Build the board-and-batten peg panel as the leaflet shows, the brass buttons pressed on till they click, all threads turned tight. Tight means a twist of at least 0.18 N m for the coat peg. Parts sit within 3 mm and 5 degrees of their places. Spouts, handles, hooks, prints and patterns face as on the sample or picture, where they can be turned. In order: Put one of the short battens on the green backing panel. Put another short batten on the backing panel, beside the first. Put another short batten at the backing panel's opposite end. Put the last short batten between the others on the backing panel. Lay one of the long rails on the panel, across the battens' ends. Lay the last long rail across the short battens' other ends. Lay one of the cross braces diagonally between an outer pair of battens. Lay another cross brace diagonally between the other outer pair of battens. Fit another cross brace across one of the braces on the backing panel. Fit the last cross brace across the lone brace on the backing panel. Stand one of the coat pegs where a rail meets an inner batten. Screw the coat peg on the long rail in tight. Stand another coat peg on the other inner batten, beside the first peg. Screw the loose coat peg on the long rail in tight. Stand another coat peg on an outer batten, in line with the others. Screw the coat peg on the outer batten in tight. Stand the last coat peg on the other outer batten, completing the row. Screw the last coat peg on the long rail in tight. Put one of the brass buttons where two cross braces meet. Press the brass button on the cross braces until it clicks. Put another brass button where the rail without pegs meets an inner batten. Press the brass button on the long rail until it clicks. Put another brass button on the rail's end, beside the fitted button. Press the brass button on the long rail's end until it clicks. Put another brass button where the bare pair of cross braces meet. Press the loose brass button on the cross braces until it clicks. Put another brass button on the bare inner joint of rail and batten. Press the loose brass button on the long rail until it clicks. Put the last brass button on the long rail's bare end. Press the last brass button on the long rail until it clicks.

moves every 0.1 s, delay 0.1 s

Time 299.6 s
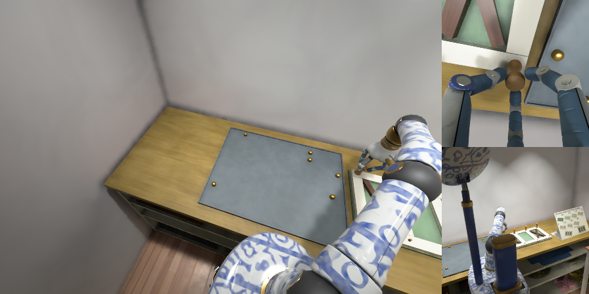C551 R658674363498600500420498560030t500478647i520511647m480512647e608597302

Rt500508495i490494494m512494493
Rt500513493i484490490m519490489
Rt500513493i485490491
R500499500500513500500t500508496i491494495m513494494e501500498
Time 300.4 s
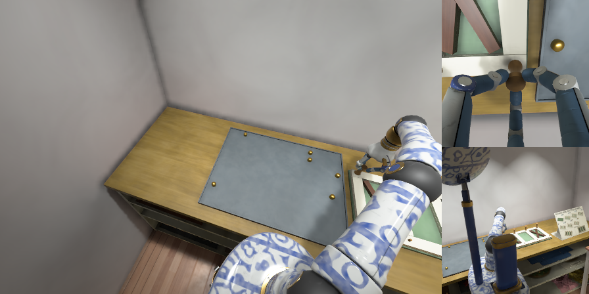C551 R658675363498600501445499584023t500481645i517509645m483511646e608596301

R500499500499556500500t500512494i485492492m516490491
R500498500500557500500i483492491
R500498500500557500500
R500498500499557500500m516490491
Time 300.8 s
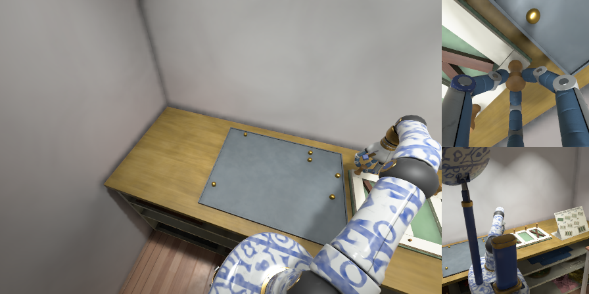C551 R658675363498600500514500599022t500481645i517509645m483510646e606596303

R500498500499556500500
R500498500500557500500
R500498499500556500500
R500498499499556500500
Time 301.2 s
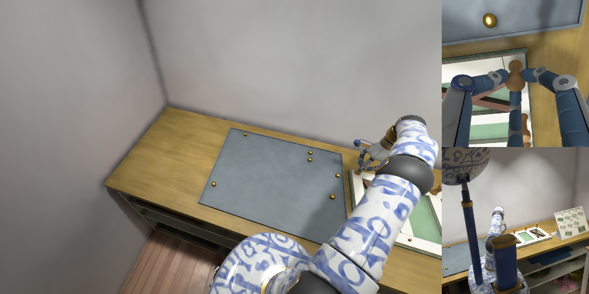C551 R658675363498600501588501547022t500481645i517508645m483510646e604595305

R500498499499557500500
R500498499499557500500
R500498499500557500500
R500498499500557500500
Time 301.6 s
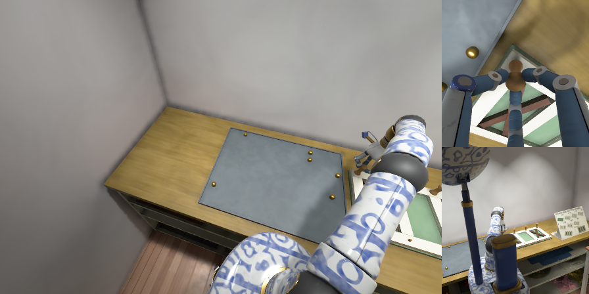C551 R658675363499600500594501466022t500481645i517508645m483510646e603595306

R500498499499557501500
R500498499499556501500
R499498499499557500500
R499498499499556500500t500513494i483494492m515489491
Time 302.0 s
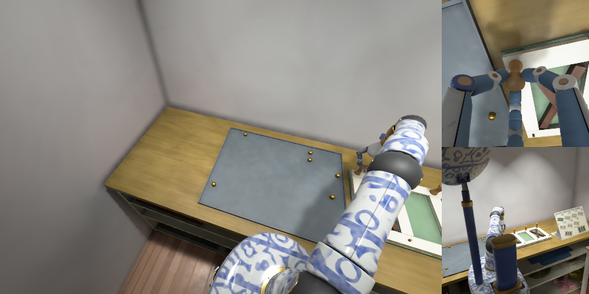C551 R658675363498600501538501408022t500481646i517508645m483510646e601596308

R499498500499557500500
R499498500500551500500t500507497i491497496m508495496
R499498500500539500500t500499500i500499500m501500500
R499498500500517500500i501500500m500501500
